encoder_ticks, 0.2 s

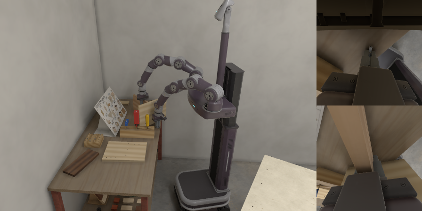R joints 26 59 15 76 4 33 31, 472 -382 885, -3 6 -100, -86 -50 0, 22. L joints -50 75 29 43 5 28 -24, 375 -206 773, 4 -11 -99, -94 -33 0, 5. Torso joints 808. Base. Camera 681 1608 1908, -15 -88 -45, -99 17 0
2344,2716,2214,2918,2090,2427,2397,22,1474,2899,2375,2533,2101,2363,1774,5,808,0,0,2048

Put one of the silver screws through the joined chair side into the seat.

2345,2713,2212,2918,2092,2434,2394,0,1474,2903,2376,2531,2102,2359,1773,0,809,0,0,2048
